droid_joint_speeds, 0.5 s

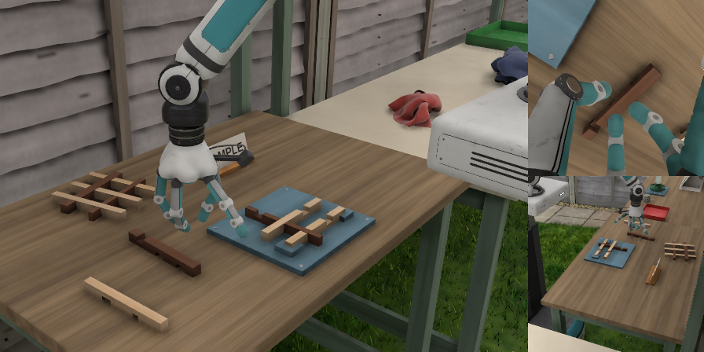R joints -35 53 90 -1 38 -43, 538 334 941, 0 -1 -100, 20 98 -1, 28, tips 0 -22 147, 113 -37 129, 13 18 147, -13 18 146, -112 -37 129. Torso joints 840. Base. Camera -234 963 1489, 62 -66 -42, -72 -69 2

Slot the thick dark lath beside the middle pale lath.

[-0.06, 0.12, -0.22, 0.01, 0.10, -0.34, 0.82, 0.000, 0.000, 0.000, 0.000, 0.000, 0.000, 0.000, 0.000, 0.000, 0.000, 0.000, 0.000, 0.000, 0.000, 0.000, 0.000, 0.000, 0.000, 0.000]
